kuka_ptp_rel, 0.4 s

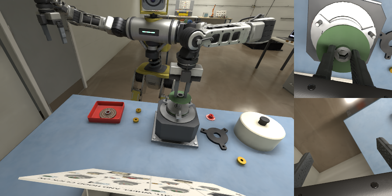R joints 131 79 -103 102 -76 115 -151, 351 -420 332, 0 0 -100, 7 100 0, 110. L joints 111 60 -108 114 100 -87 65, 398 254 201, 0 0 -100, -22 98 0, 27. Torso joints 395. Base. Camera 875 290 498, -77 -29 -57, -37 93 2

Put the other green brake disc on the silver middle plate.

L: PTP_REL {A1 -1.43, A2 0.06, A3 -0.54, A4 0.27, A5 -1.40, A6 1.39, A7 0.22}
L: GRIP(16.4)
